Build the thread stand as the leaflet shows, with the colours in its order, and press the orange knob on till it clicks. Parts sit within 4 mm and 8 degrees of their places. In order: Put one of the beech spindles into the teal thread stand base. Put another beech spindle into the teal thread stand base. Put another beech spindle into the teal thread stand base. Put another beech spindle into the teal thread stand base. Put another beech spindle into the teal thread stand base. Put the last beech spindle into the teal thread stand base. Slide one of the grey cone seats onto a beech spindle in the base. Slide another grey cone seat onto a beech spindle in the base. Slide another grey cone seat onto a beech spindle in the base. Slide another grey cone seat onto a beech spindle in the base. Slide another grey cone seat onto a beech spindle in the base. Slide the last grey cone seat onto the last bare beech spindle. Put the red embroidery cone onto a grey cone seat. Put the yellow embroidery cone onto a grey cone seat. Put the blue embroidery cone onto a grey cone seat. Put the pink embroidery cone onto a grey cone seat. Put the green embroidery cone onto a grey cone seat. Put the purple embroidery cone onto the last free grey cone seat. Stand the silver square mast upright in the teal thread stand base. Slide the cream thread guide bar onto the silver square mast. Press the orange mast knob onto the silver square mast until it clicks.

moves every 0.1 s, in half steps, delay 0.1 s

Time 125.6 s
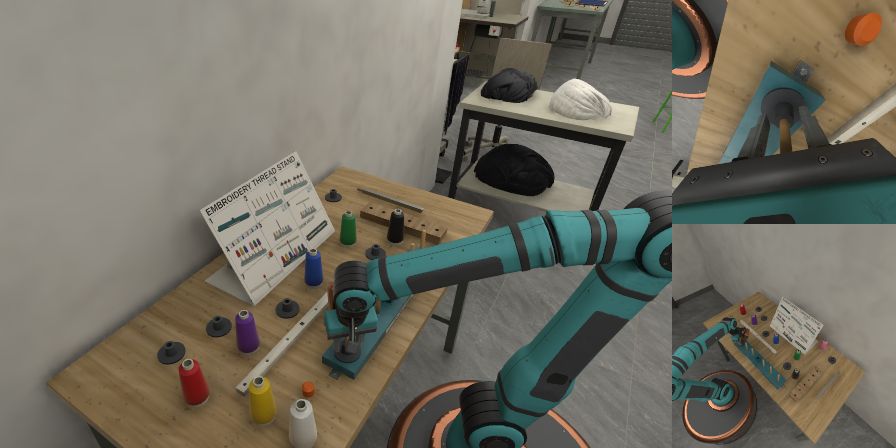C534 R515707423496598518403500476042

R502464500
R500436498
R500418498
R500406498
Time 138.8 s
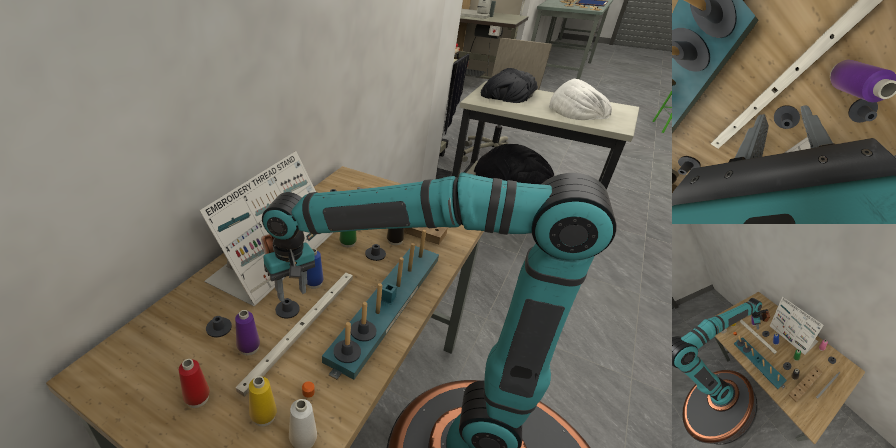C534 R477690448501600500412501452047

R367526498
R367528493
R369528490
R380530489
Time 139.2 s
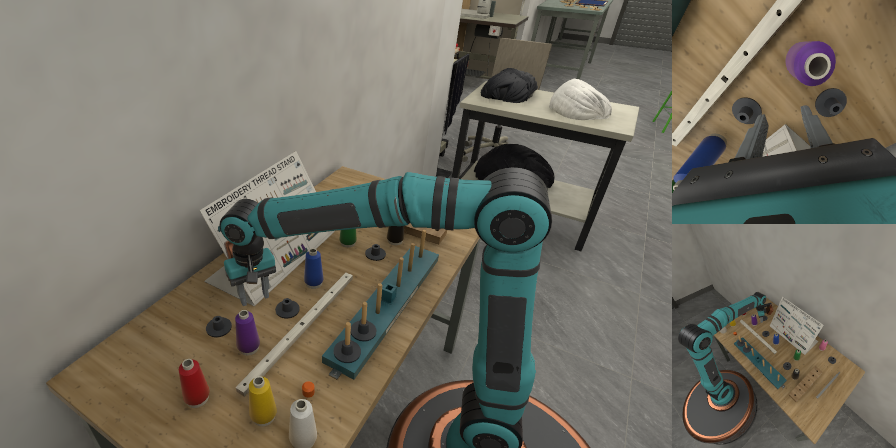C534 R454695447501600500412501452047

R395532488
R422532492
R447530496
R474524497
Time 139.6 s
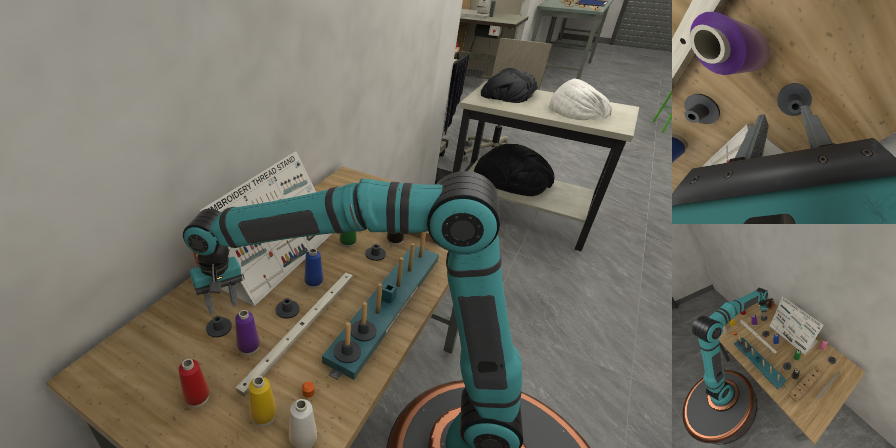C534 R435701446501600500412501452047

R489516499
hold
hold
hold
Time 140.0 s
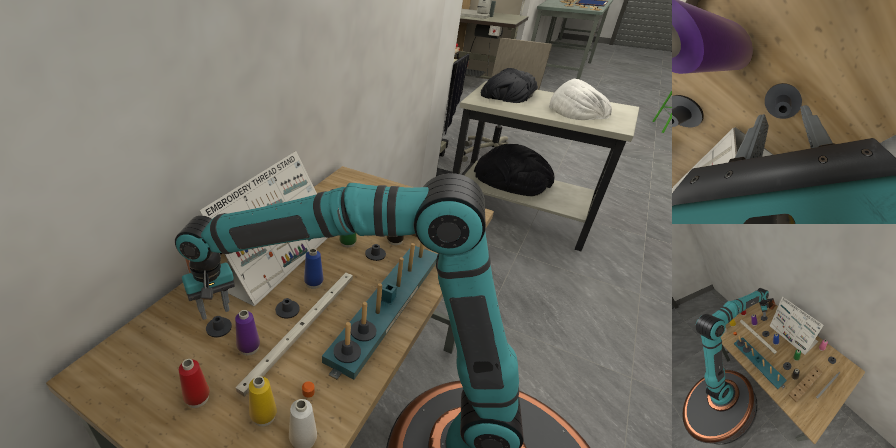C534 R431705445500600500412500452047

hold
R504508500
R504520500
R504536500
R504544502
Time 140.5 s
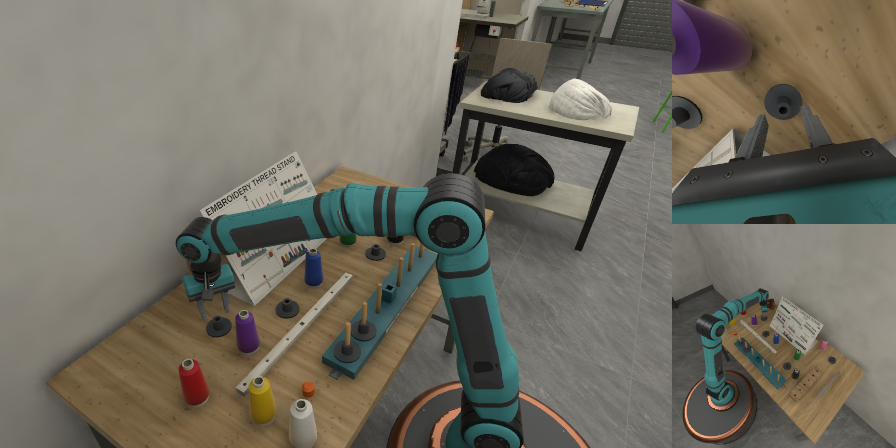C534 R431706445500600500412500452047

R502540501
R502528501
R503512499499502502500
hold
